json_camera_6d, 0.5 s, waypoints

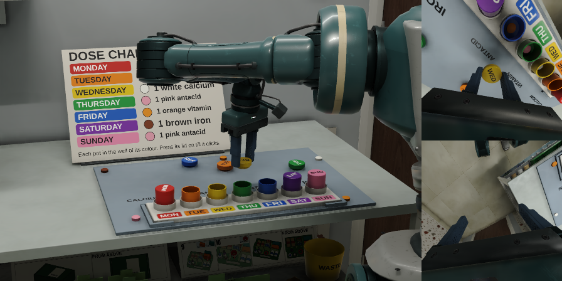R 580 -92 1523, -1 95 32, -100 -3 7, 110. L 73 42 1609, -3 94 35, -68 24 -70, 39. Base. Camera 641, 1 -95 -32
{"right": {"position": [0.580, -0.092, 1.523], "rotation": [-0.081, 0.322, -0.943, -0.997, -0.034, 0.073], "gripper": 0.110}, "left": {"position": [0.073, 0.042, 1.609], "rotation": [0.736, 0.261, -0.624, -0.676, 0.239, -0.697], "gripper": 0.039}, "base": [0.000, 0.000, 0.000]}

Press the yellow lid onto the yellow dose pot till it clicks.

{"right": {"position": [0.580, -0.092, 1.523], "rotation": [-0.081, 0.323, -0.943, -0.997, -0.033, 0.074], "gripper": 0.110}, "left": {"position": [0.019, 0.071, 1.517], "rotation": [0.737, 0.257, -0.625, -0.675, 0.236, -0.699], "gripper": 0.033}, "base": [0.000, 0.000, 0.000]}
